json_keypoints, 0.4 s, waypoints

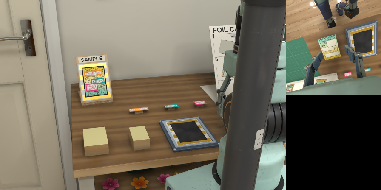R 296 -193 885, 0 1 -100, 23 97 1, 88. Camera -383 443 1355, 82 -38 -43, -43 -90 0
{"arm": {"points": [295.9, -194.1, 1004.6, 283.3, -245.7, 884.1, 308.3, -140.4, 885.0]}}

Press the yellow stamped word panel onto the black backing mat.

{"arm": {"points": [288.8, -205.7, 993.6, 275.5, -258.2, 873.7, 300.7, -152.9, 873.6]}}
